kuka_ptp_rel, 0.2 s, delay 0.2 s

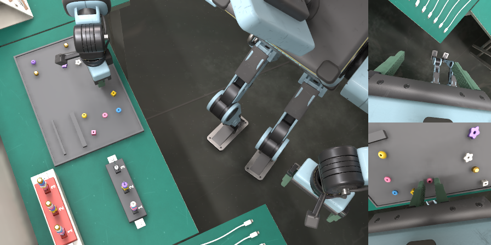R joints 139 69 -118 117 -90 77 -109, 444 -357 837, 1 0 -100, -42 -91 0, 22. L joints 7 132 40 114 128 -82 45, 426 284 1056, 0 0 -100, 0 -100 0, 110. Torso joints 352. Base. Camera 833 216 2099, -32 -22 -92, -64 76 4

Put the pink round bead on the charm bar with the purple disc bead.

R: PTP_REL {A1 -0.80, A2 -0.17, A3 -0.22, A4 -0.16, A5 -0.64, A6 -0.71, A7 0.11}
R: GRIP(19.5)
